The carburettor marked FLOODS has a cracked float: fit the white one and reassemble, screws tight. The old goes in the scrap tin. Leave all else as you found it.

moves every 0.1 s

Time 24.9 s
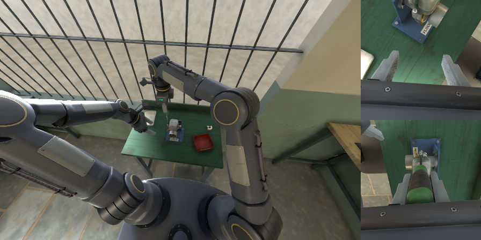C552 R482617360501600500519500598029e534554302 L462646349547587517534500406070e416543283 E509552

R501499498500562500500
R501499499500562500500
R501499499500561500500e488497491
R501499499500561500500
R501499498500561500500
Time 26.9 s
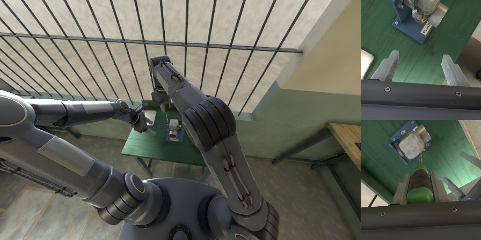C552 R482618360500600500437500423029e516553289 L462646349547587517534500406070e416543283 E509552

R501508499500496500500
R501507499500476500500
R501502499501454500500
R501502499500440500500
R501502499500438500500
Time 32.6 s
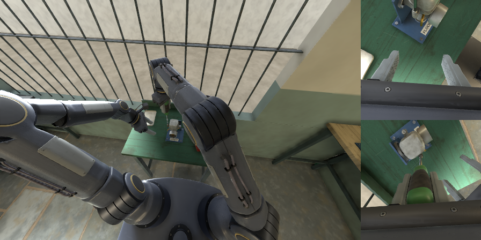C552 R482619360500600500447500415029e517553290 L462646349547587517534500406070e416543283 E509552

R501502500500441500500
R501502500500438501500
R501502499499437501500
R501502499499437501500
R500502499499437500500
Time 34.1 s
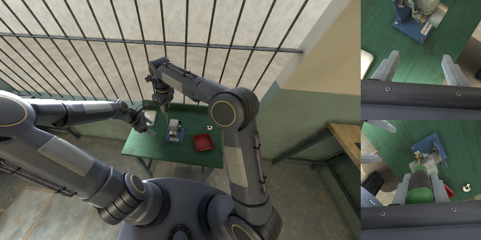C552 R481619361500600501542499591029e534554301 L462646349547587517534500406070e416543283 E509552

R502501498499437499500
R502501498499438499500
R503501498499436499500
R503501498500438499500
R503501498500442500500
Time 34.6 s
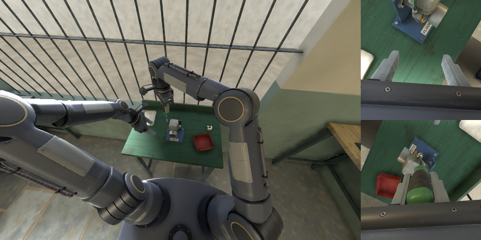C552 R481619360500600500439500579029e538556305 L462646349547587517534500406070e416543283 E509552

R503496498500461499500
R502492499500488499500
R502492499500521499500
R500495499500547500500
R500498499500559500500
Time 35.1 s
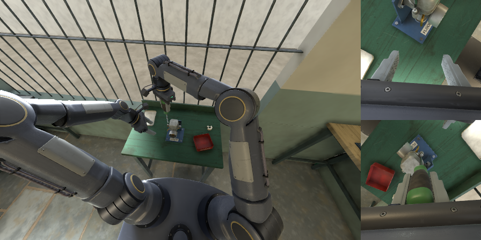C552 R482617360500600500437500578029e538556305 L462646349547587517534500406070e416543283 E509552

R501499500500562500500
R501499499500563500500
R501499499500561500500
R501499499500561500500
R502499499500563500500
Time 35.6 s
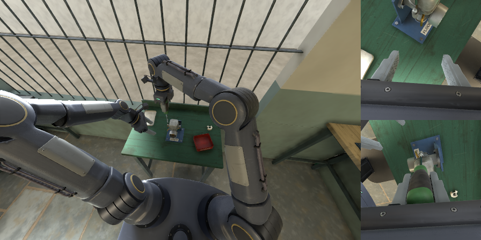C552 R482617360500600500540500592029e533554301 L462646349547587517534500406070e416543283 E509552

R501499499500562500500
R502499499500563500500
R501499499500561500500
R502499499500561500500
R501499498500561500500
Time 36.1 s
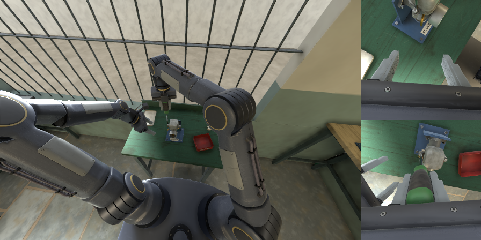C552 R482617361500600500600500506029e529553298 L462646349547587517534500406070e416543283 E509552

R501499498500562500500
R501499498500562500500
R502499498500561500500
R502499498500562500500
R501499498500562500500
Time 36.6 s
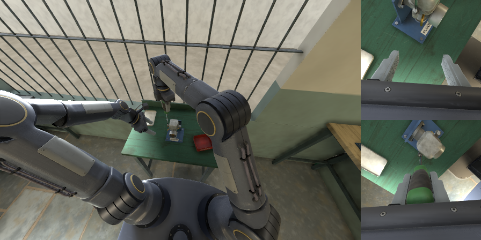C552 R482617360500600500551500414029e524552294 L462646349547587517534500406070e416543283 E509552

R501499499500563500500
R500499498500563500500
R501499498500562499500
R501499498500557499500
R501499499500538500500
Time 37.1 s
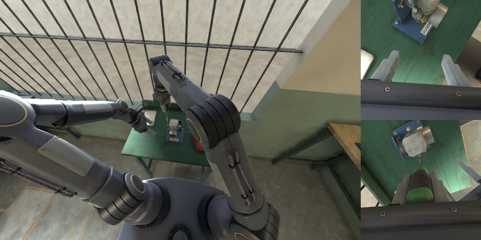C552 R482617360500600500448500415029e518553291 L462646349547587517534500406070e416543283 E509552

R501499499501515500500
hold
R501499499500500500500
hold
hold
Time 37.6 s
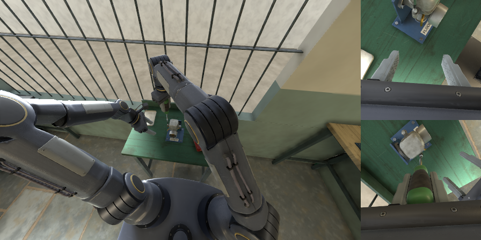C552 R482617360500600500437500423029e517553290 L462646349547587517534500406070e416543283 E509552

R501504498
R501508498500496500500
R501507498500476500500
R501502499500453500500
R501502499500440501500
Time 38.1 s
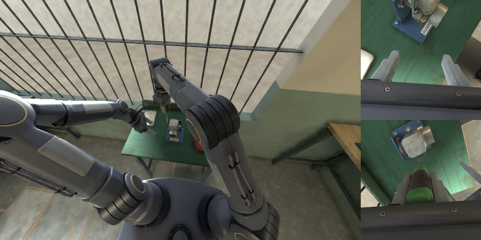C552 R482619360501600500464501407029e519553291 L462646349547587517534500406070e416543283 E509552

R501502500499438501500
R501502499499438501500
R501502499499437500500
R500502498500436501500
R500501498499437500500
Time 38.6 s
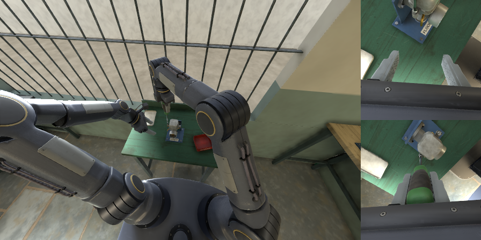C552 R482619361500600501566500425029e525552295 L462646349547587517534500406070e416543283 E509552

R500501499499437500500
R500502499499437500500
R501501498499436500500
R501501498499437500500
R501501498499438500500
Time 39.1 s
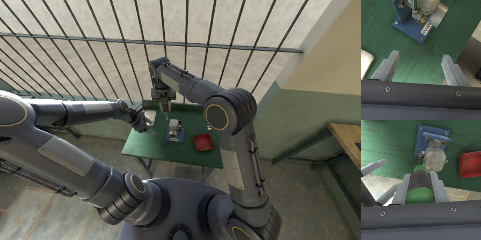C552 R482619361500600501597500525029e530553299 L462646349547587517534500406070e416543283 E509552

R501501498499436500500
R501501497499437499500
R501501497499438499500
R502501497499436499500
R502501497499438499500
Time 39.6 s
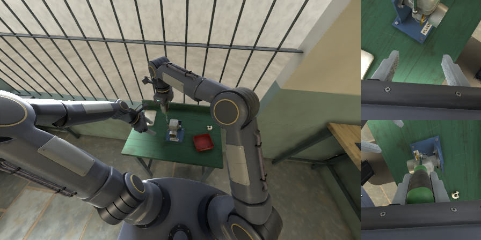C552 R481619361500600501521499598029e535555303 L462646349547587517534500406070e416543283 E509552

R502501498499437499500
R502501498499437499500
R503501498500437499500
R503500498500441500500
R503496498500461500500
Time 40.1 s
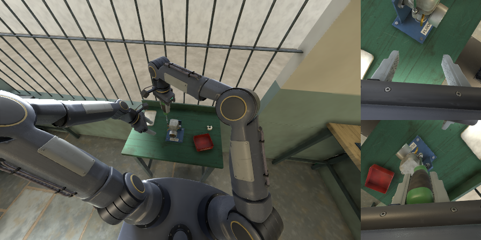C552 R481619360499600500423500564029e539557307 L462646349547587517534500406070e416543283 E509552

R502492499500489499500
R501492499500522499500
R500495499500547500500
R501498499500560500500
R501498499500562500500
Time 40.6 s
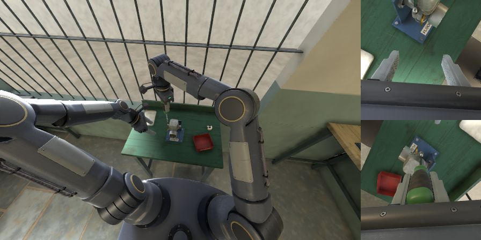C552 R482617360500600500456500590029e537556305 L462646349547587517534500406070e416543283 E509552

R500499499500562500500
R501499500500562500500
R501499500500563500500
R501499499500563500500
R501499499500562500500
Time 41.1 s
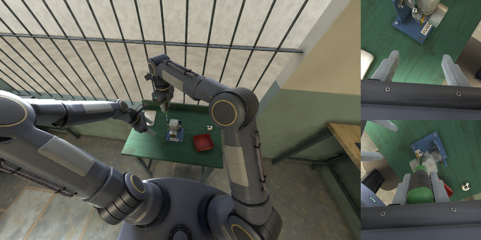C552 R482617361500600500560500580029e533554301 L462646349547587517534500406070e416543283 E509552

R502499499500561500500
R502499499500562500500
R502499498500562500500
R501499498500561500500
R501499499500562500500
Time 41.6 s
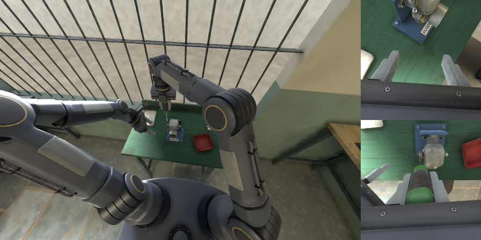C552 R482617361500600500599500484029e529552297 L462646349547587517534500406070e416543283 E509552

R501500499500562500500
R502499498500562500500
R502499497500563500500
R501499498500562500500
R501499498500563500500
